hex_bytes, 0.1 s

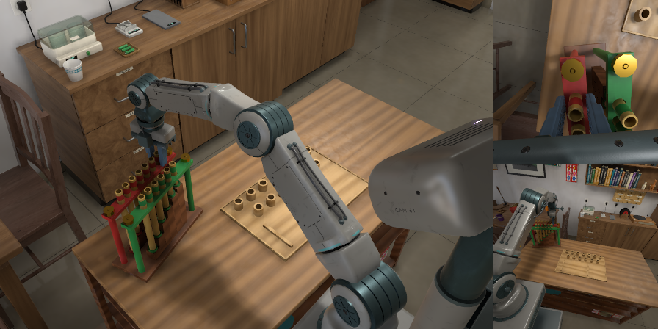R -243 882 944, 0 100 0, 88 0 -47, 27. Base. Camera 1119, 0 69 72, 100 0 0

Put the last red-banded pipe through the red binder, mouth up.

8087FD7A4800800800C1F800800800
